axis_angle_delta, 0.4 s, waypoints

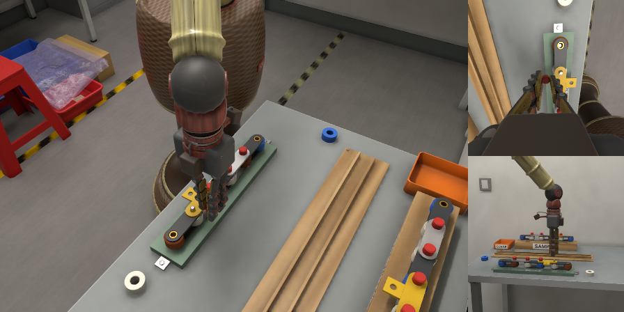R 306 -615 872, 0 0 -100, -98 19 0, 17. Base. Camera 531 -1027 1481, -27 64 -72, 93 37 -1

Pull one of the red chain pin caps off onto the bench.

position: 4.3 0.1 -5.0; rotation: -0.43 -0.90 -0.01 0.3; gripper: 0.9
